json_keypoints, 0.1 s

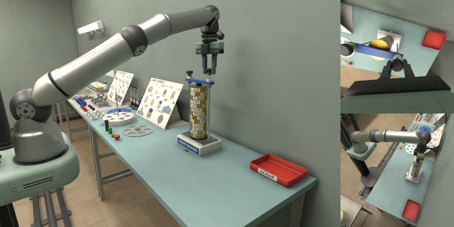R 713 -72 385, 0 0 -100, 33 -95 1, 30. Base. Camera 44 -810 500, 51 81 -29, 84 -54 -3
{"arm": {"points": [712.0, -71.1, 505.5, 704.4, -47.7, 385.4, 720.8, -95.4, 385.6]}, "base": [0.0, 0.0, 0.000]}

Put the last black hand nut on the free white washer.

{"arm": {"points": [712.0, -71.1, 502.5, 709.3, -62.1, 382.4, 715.9, -81.0, 382.5]}}
